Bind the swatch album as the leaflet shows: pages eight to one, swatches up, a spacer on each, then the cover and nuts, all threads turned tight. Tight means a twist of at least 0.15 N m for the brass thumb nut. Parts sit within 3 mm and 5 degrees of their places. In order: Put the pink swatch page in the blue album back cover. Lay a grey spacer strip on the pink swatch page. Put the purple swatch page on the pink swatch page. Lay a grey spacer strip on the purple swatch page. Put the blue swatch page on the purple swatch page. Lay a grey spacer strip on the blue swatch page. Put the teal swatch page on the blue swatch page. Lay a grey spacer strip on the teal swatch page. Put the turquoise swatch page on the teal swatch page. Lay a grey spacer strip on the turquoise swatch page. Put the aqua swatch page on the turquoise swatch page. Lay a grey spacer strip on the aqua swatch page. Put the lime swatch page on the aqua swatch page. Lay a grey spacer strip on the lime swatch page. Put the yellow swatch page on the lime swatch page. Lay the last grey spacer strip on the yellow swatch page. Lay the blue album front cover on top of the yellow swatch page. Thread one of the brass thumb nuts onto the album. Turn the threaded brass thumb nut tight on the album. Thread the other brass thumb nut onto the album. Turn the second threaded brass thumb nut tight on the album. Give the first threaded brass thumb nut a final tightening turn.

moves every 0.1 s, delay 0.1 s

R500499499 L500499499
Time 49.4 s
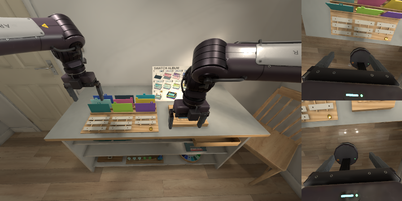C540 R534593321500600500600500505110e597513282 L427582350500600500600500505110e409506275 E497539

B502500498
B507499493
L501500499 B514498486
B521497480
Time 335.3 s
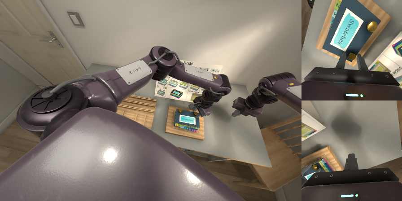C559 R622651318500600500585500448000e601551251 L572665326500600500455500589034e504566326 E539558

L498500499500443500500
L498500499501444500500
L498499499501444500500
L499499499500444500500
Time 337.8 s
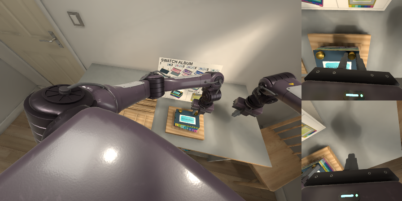C559 R622651318500600500585500448000e601551251 L572665326500600500595500469025e500586320 E539558

L499499500500557500500e504486505
L499499500500558499500
L499499499500557499500
L499499499500557500500
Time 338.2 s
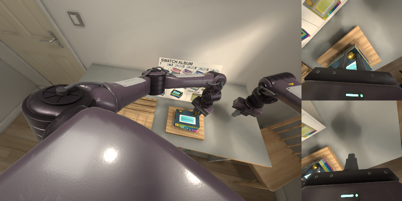C558 R622651318500600500585500448000e601551252 L572665326500600500549500413025e500582322 E539558

L499499499500557500500
L499499499500554500500
L499499499500541500500
L499499499500527500500
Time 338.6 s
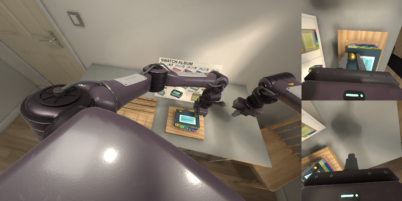C559 R622651318500600500585500448000e601551251 L572665326499600500460500409025e501578324 E539558

L499499499500521500500
L499499499499519500500
L499499499499518500500
L499499499500521500500
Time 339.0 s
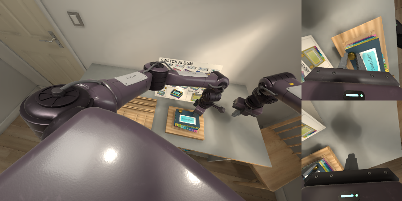C559 R622651318500600500585500448000e601551251 L572665326499600500435500424025e501577324 E539558

L499499499500535500500
L499499499500549500500
L499499499500556500500
L498499499499555500500
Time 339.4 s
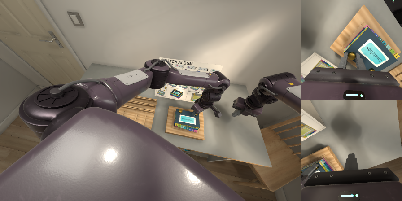C559 R622651318500600500585500448000e601551251 L572665326499600500406500466025e502574325 E539558

L498499499499541500500
L498499499500527500500
L498499499500494500500
hold
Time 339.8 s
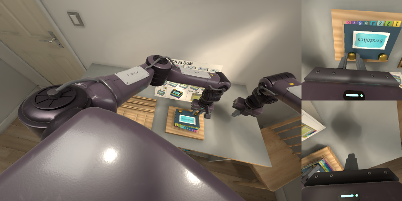C559 R622651318500600500585500448000e601551251 L572665326499600500404499527025e502572326 E539558

hold
hold
hold
L498499499500522500500
L498499499500546499500
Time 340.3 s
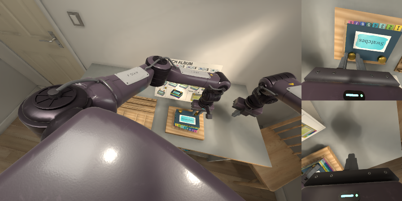C559 R622651318500600500585500448000e601551251 L572665326499600499402500519025e503571326 E539558

L498499500500555499500
L498499500500555500500
L498499500500555500500
L498499500500555500500
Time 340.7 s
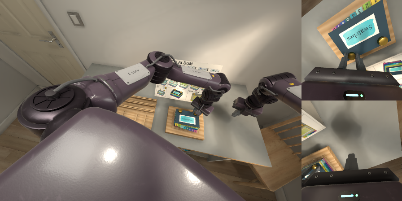C559 R622651318500600500585500448000e601551251 L572665326500600499446500584024e504566326 E539558

L498499500500555500500
L498499500500556499500
L498499500500556499500
L498499500500552500507
